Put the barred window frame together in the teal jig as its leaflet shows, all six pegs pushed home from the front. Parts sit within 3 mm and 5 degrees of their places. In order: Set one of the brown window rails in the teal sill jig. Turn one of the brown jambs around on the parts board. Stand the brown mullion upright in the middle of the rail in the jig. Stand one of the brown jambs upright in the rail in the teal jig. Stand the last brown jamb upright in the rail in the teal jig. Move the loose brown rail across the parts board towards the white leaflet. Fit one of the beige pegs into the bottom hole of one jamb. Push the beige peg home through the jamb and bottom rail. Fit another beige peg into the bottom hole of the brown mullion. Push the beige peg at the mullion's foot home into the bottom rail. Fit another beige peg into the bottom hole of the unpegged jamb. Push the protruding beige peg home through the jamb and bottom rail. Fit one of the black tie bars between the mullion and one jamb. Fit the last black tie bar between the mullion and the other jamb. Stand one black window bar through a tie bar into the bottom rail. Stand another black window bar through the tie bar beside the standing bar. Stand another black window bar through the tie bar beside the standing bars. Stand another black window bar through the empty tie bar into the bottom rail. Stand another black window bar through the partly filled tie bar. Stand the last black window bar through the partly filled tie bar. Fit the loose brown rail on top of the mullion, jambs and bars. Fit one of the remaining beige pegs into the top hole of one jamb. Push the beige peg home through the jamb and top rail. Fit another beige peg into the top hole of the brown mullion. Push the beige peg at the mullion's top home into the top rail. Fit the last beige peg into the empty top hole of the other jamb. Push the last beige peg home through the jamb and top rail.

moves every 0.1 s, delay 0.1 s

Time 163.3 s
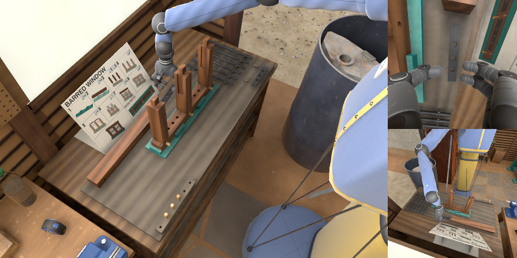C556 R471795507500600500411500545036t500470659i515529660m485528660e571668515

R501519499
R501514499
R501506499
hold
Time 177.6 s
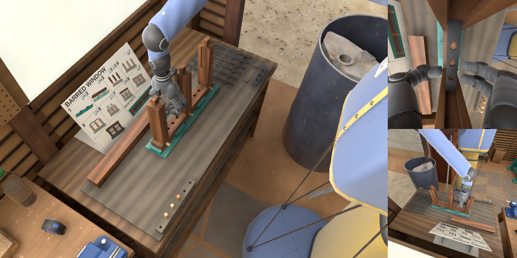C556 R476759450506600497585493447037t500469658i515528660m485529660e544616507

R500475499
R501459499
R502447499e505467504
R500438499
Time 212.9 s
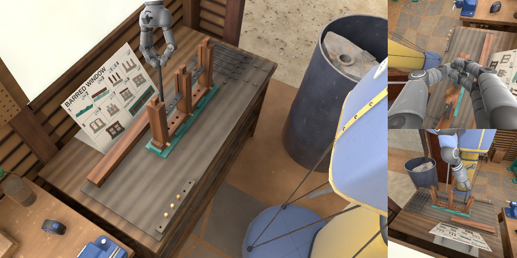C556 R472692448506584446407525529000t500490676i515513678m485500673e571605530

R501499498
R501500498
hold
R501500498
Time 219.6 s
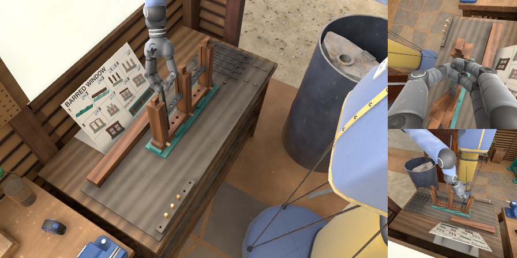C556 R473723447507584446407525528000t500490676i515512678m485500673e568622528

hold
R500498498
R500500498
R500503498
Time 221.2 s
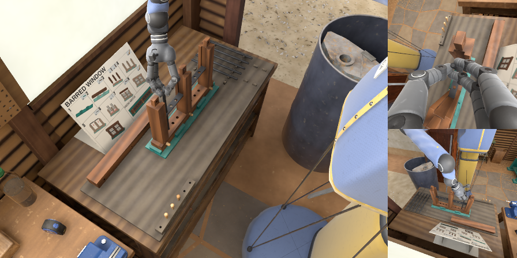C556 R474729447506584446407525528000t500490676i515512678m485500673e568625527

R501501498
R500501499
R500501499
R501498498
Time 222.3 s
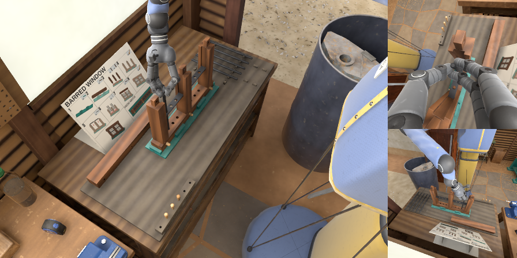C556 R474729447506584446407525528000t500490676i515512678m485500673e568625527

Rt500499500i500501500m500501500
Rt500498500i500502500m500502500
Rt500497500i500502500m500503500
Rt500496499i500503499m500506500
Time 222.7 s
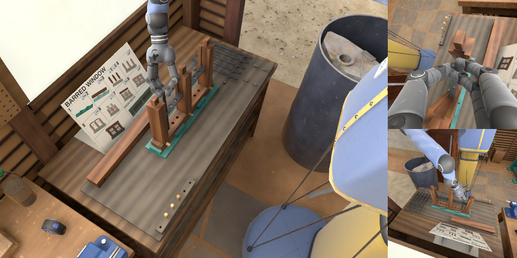C556 R474729447506584446407525528000t500487676i515515678m485501674e568625527

Rt500494500i500504499m500511502
R501499499i500503500m500511503
Ri500500501m500509503
Rm500506502
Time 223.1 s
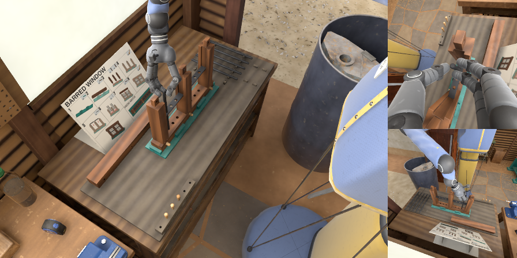C556 R474729447506584446407525528011t500482676i515519678m485511676e569625527

R500496498i500499500
R500487498m500502501
R504477499500500501500
R517471501501498506500
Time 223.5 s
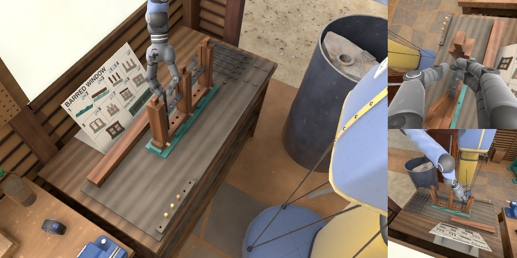C556 R474727447506584446407525528014t500481676i515518678m485517678e569625528

R531472503503495512500e539484526
R544487507504492517500e553485531
R551501510506491520500e564496532
R552511514507491521500e569506529
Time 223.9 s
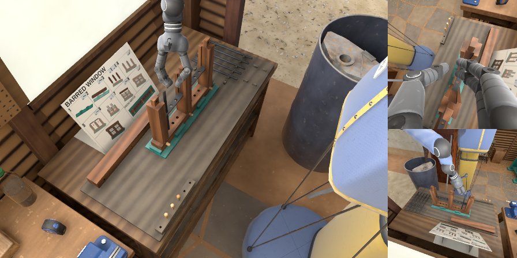C556 R485718449495586450403508523015t500481676i515518678m485517678e585618538

R550516518508491522500e573509525
R547520522509491522500e576508521
R546526526511492522500
R545528530512493522500
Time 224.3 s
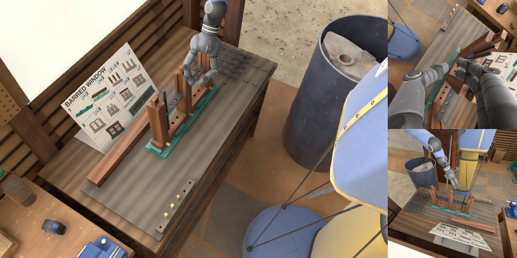C556 R506725458473587459404473508015t500481676i515518678m485517678e617620549

R543531534513493522500
R539534536514494521500
R537536537515495520500e571510496
R536537537517496518500
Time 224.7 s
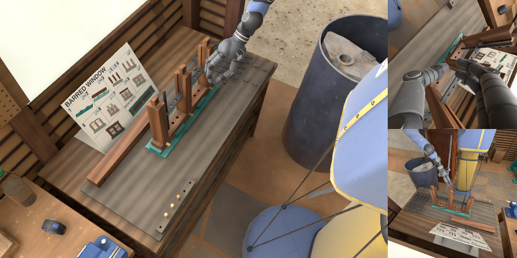C556 R524738473449581472417445489015t500481676i515518678m485517678e652627552

R536537537518497517500
R537537536520499514500
R538536537522500512500
R538536536523501510500
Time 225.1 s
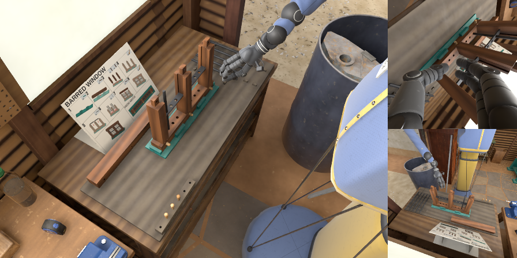C556 R540754490432573490433433468015t500481676i515518678m485517678e674630550

R538537535524503507500e505518496
R538537532526504505500e493526497
R537535531527506503500
R535535529526507501500
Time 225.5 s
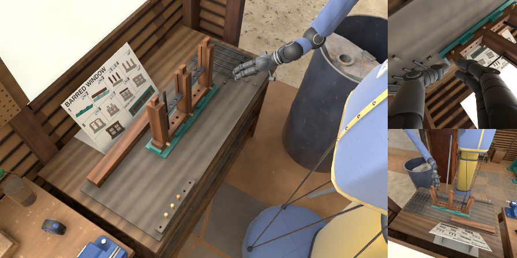C556 R556770506425565516438442447015t500481676i515518678m485517678e678638548

R523533526522507499500
R509529523517506499500
R496522516510504500500
R490514509
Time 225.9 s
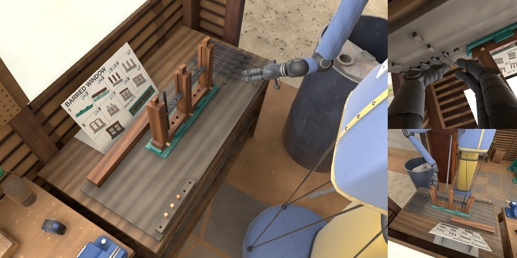C556 R568784520429557542433461437015t500481676i515518678m485517678e671654545

R492506503e489506499
hold
R499498498
hold
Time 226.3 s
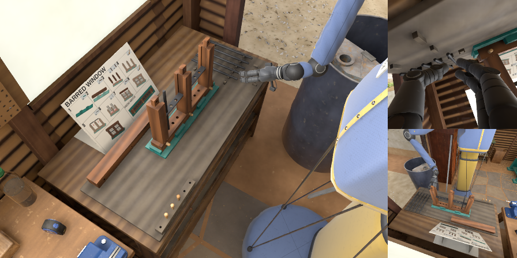C556 R565788523429555544432463437015t500481676i515518678m485517678e667658544

hold
hold
hold
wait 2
R497507503
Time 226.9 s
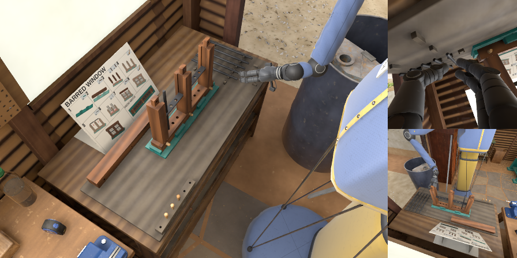C556 R565788523429555544432463437015t500481676i515518678m485517678e667658544

R493515508501500500500
R488520512
R485520514
R485515512
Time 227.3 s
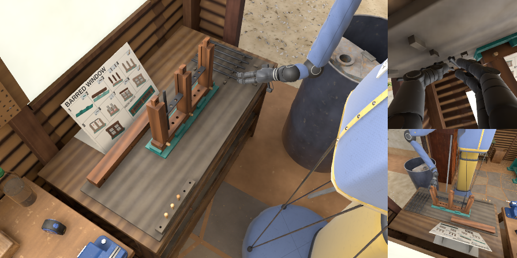C556 R562794526429554545432463437015t500481676i515518678m485517678e664661543

R489509508
R494503503
hold
hold
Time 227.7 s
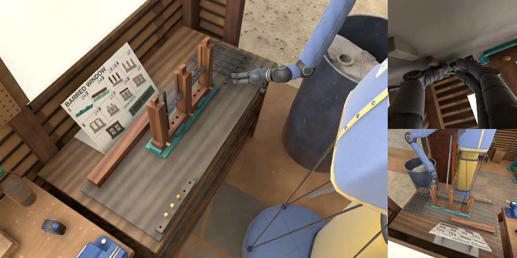C556 R557799530429554545432463437014t500481676i515518678m485517678e660664543

Rt500500501
Rt500504501i500495500m500495500
hold
Rt500505500i500495500m500495500
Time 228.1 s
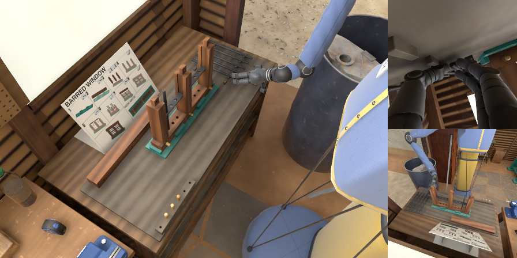C556 R557799530429555545432464437010t500483677i515516678m485515678e660664543

Rt500506500i500495500m500495500
Rt500501500i500494500m500495500
Rt500502499i500498499m500498500
Rt500511495i500492496m500494497
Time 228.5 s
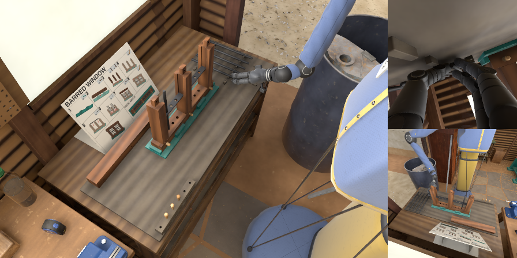C556 R556799530429554545432463437003t500485678i515512679m485509678e660664543

Rt500520490i500486493m500488494
Rt500526487i500480491m500484492
Rt500523488
Ri500479490
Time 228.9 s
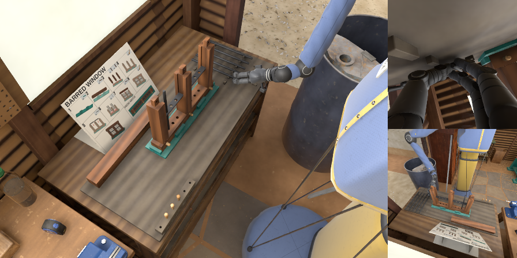C556 R557799531429554545432463437000t500490676i515513678m485501674e660663543

Ri500478490
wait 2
R500495498499500499500
R499491498498500497500e501487505
R497483500495500494500
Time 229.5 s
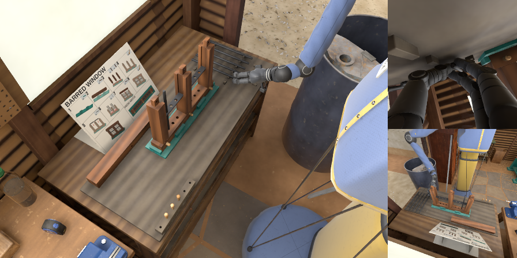C556 R557799531430555545431464437000t500490675i515513678m485500674e661663543

R496475502492500492500t500518491i500479491m500494497
R495469504489501491500t500520489i500477489m500492495
R494467505487501490500
R493466506486501490500m500492496
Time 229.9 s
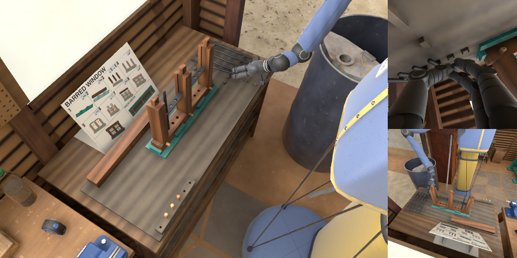C556 R554790532436566539427464441000t500490675i515513679m485501674e666649547

R492465507484503492500t500520490
R491465508482504492500
R489464510480505492500
R485461513477508492500e501478503
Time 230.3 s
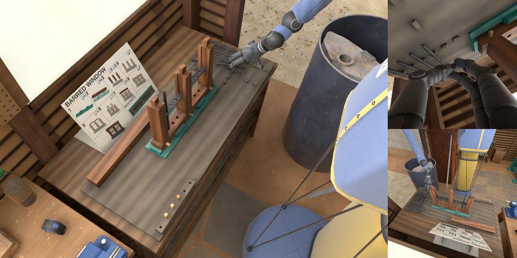C556 R551776534446580524421461453000t500490675i515513679m485501674e674633549

R483460516474511492500e495480504
R481461517473514493500
R479464517473516493500
R477468517474517493500
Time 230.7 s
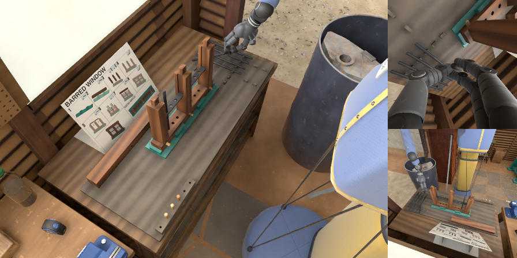C556 R544761540455590500412456481000t500490675i515513679m485501674e674625551

R476471517475518494500
R475474517477520494500
R475477517478521493500
R475479517480522493500
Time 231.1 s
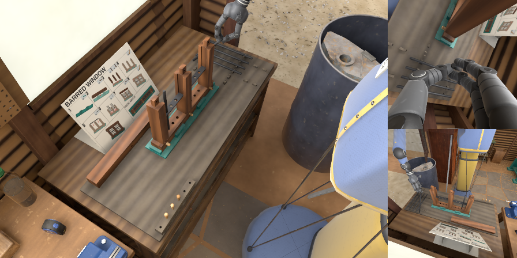C556 R534749547460589478409465522000t500490675i515513679m485501674e665624552

R474481517481522493500
R475484516483522492500e470504501
R476486515485523492500i500476488e472504501
R476488514487522492500e474506499
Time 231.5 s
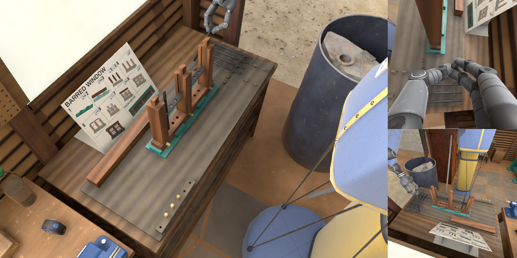C556 R523742555460585465420487558000t500491675i515513679m485501674e654626553

R479491513489520493500e476507499
R481492511491519493500
R482493510492518493500
R483493509493517494500
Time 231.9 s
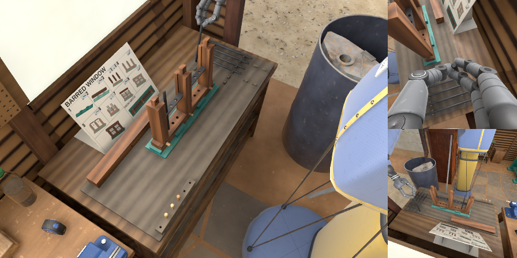C556 R513739561459583462442508581000t500491675i515513679m485501674e645628552

R484491507495516494500
R486484504496513494500
R486477498496509495500t500519491
R486471488498504497500
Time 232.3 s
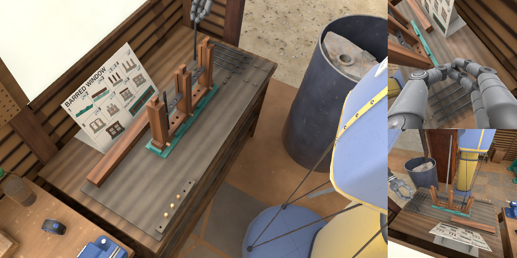C556 R505735565458583464464521591000t500491675i515513679m485501674e638629552

R485467477499499498500e484490500
R484465464500493499500e480487500
R482467453500488499500e475488498
R481472446500485499500i500475487
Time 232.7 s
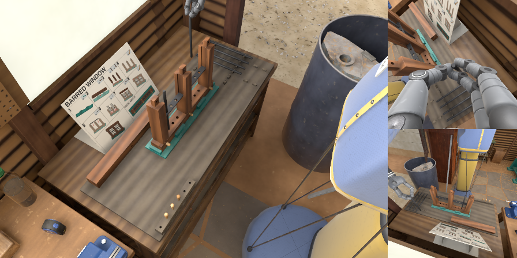C556 R498722556461584462464524590000t500491676i515513679m485501674e634624552

R479476443500484500500
R478477442499484500500
R479478441499484500500e459493493
R479478441500484500500e458490491
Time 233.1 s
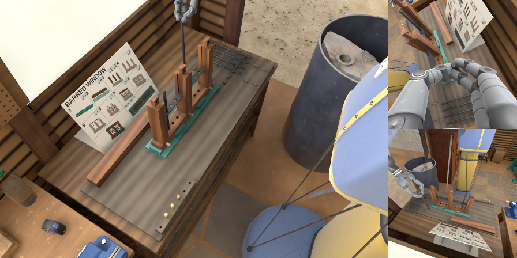C556 R489712532471584454445524580000t500491676i515513679m485501674e621621550

R479478440500483500500e454490489
R479478440500483500500e452491487
R479478441500484499500e451490483
R479477441499484499500e450489480
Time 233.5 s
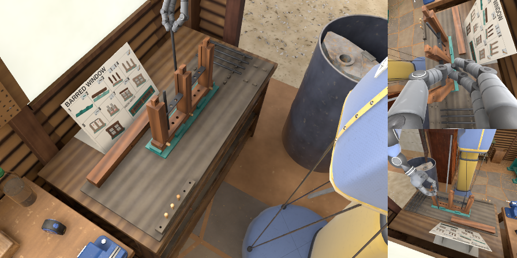C556 R480704506483584449427524564000t500491676i515513679m485501674e604617546

R479478441499484500500e451484478
R482478442500485500500e454471479
R486479445500486500500e458463477
R494483450500488500500e468475481
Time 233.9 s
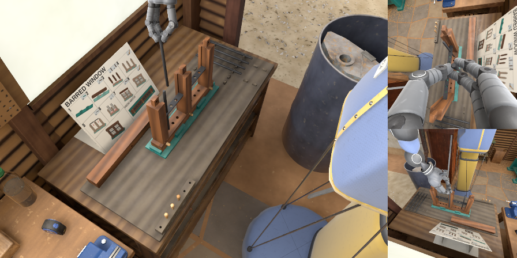C556 R471695481496584446414524545000t500491676i515513679m485501674e584608537

R501485455500490500500e477489486
R509490463500493500500e488498493
R513493472499496500500e497500498
R516496480499498500500t500518491i500474486
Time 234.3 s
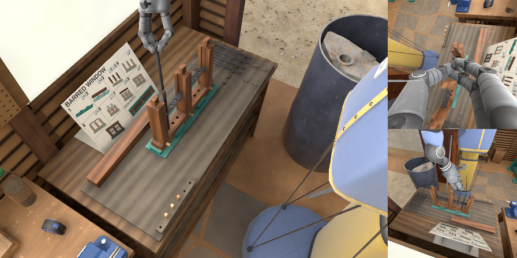C556 R471689462504584447408524531000t500491676i515513679m485501674e574600532

R515497487
R510497491
R506498494
hold
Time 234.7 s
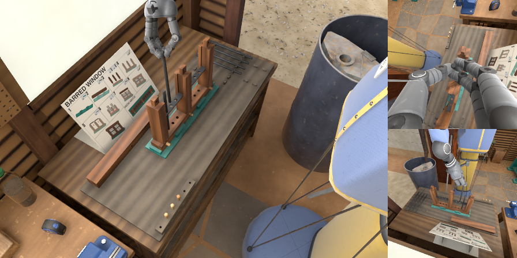C556 R476688456505584446408524529000t500491676i515513678m485501674e577601533

hold
hold
hold
hold
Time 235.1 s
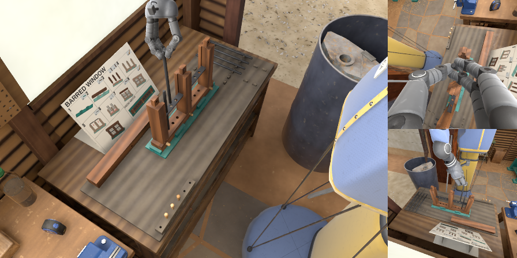C556 R477688455505584446408525529000t500491676i515513678m485501674e577601533

hold
R501499498
R501500498
R501501498
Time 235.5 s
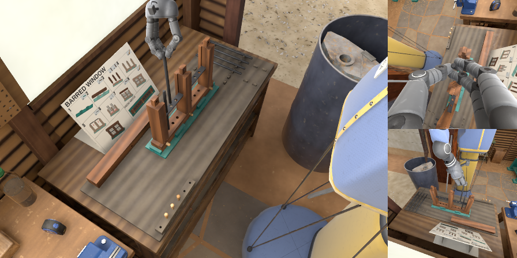C556 R477689455505584446408525529000t500491676i515513678m485501674e577602533

R501502499
R501502499
R501501498
R501501498
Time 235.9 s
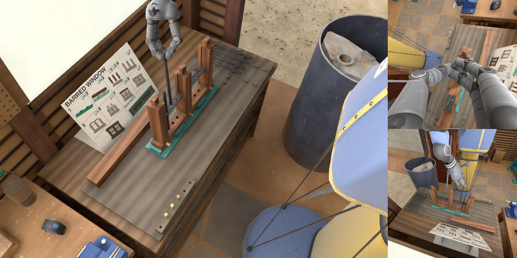C556 R477690455505584446408525529000t500491676i515513678m485501674e577603534

R501500498
R501499498
R501499498
Rt500517492i500473486
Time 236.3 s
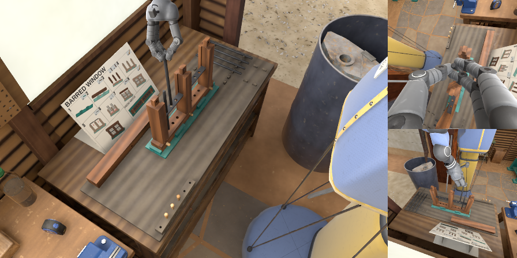C556 R477691455505584446408525529000t500491676i515513678m485501674e577603534

R501498499
hold
hold
hold
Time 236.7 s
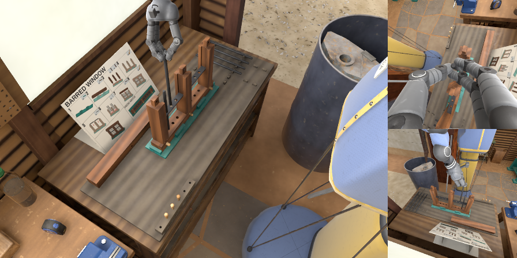C556 R477691455505584446408525529000t500490676i515512678m485500674e577603534

hold
R501499498
hold
R501500498
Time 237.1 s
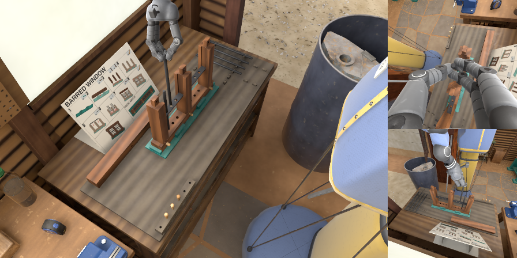C556 R477691455505584446408525529000t500490676i515512678m485500674e577603534

hold
R502500499
R502500499
R501501498
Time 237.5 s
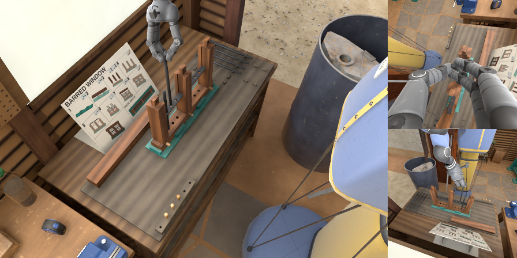C556 R477692455505584446408525529000t500490676i515512678m485500674e577604534

R500503498
R501504498
R501502498
hold
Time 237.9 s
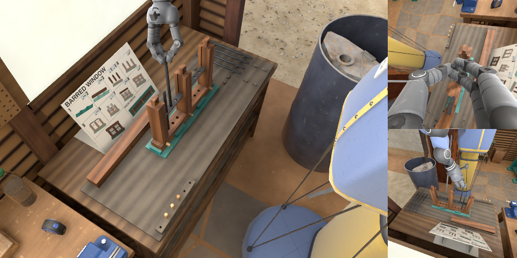C556 R477694455505584446408525529000t500490676i515512678m485500674e577605534

Ri500473485
R501498499
hold
R501504498
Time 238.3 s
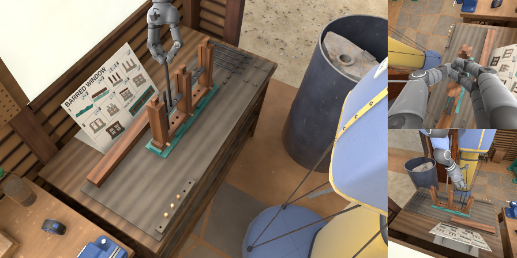C556 R477694455505584446408525529000t500490676i515512678m485500674e577605534

R502513497e498506499
R503526497e498513499
R503537498e498519498
R504543498
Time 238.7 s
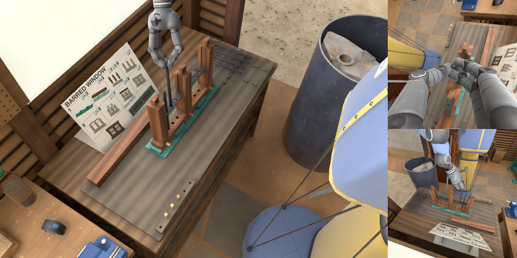C556 R478701455505584446408525529000t500490676i515512678m485500674e577608534

R503541498
R503535498
R502522498
R501512498
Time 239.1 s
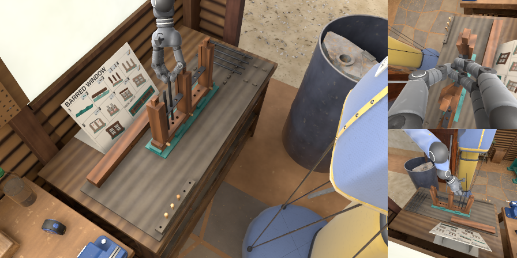C556 R479719454506584446408525529000t500490676i515512678m485500674e576618533

hold
hold
hold
hold
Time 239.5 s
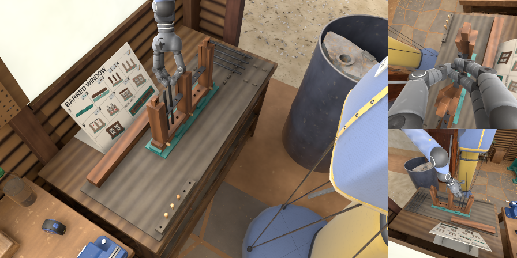C556 R479723454505584446408525529000t500490676i515512678m485500674e576620533

R500499499
R500502499
R501504498500499500500
R501504498
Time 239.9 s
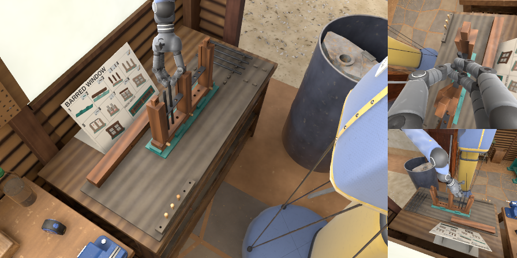C556 R479724454505584446408525529000t500490676i515512678m485500674e575620532

R501502498
Rt500516493i500472485
hold
hold
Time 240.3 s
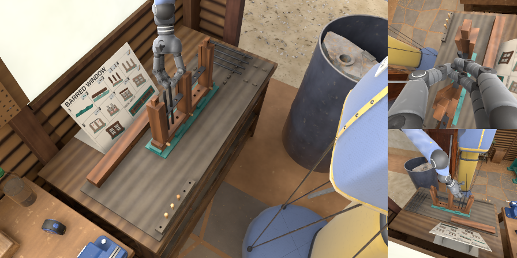C556 R479726454506584446407525528000t500490676i515512678m485500674e575621532

R500502499
R500506499
R500507500
R501505500
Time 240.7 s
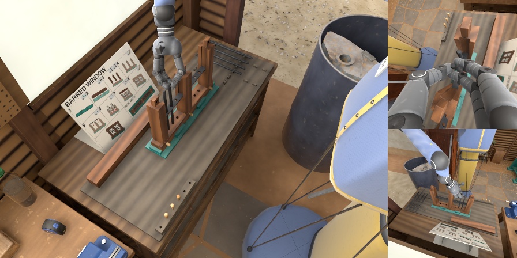C556 R479728454506584446407525528000t500490676i515512678m485500674e575622532

R501502499
hold
hold
Rt500513494i500479489m500494497
R501499499t500504498i500492497m500498499
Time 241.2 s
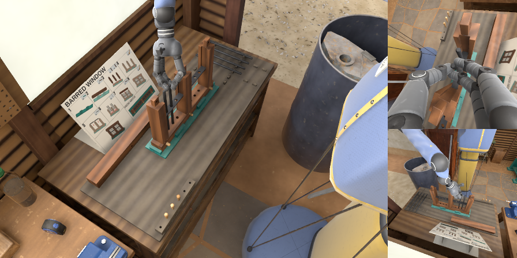C556 R479729455506584446407525528000t500490676i515512678m485500674e575623532

Rt500499500i500501500m500501500
Rt500498500i500502500m500502500
Rt500497500i500503500m500504500
R500499498t500496500i500504500m500505500
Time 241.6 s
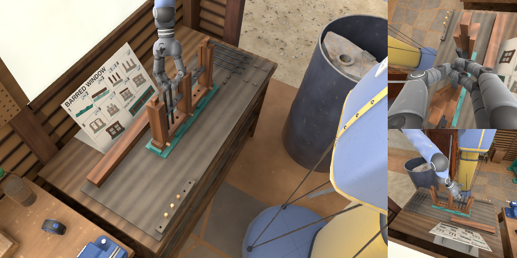C556 R479729455506584446407525528000t500487677i515515679m485502674e575623532

Rt500494500i500505500m500511503
Ri500503500m500511503
Ri500500499m500509503
Rm500506502
